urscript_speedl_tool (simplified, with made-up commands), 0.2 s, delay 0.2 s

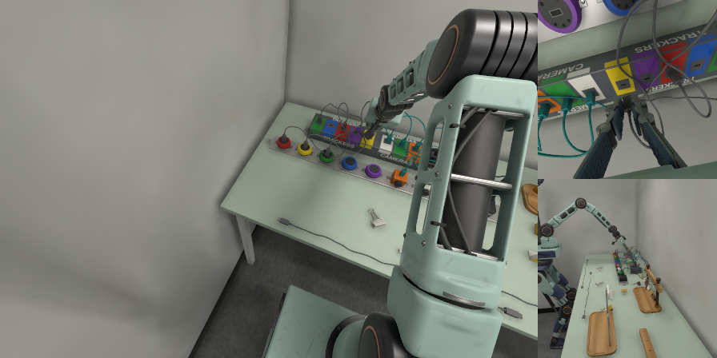R 381 605 665, 22 82 53, -92 -1 40, 15. Base. Camera 725, 0 82 58, 100 0 0

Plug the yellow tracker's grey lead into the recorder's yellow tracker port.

speedl(in_tool([0.000, 0.000, 0.000, 0.00, 0.00, 0.00]), a=5)
rq_move(255)
set_base([0.000, 0.000, 0.00])
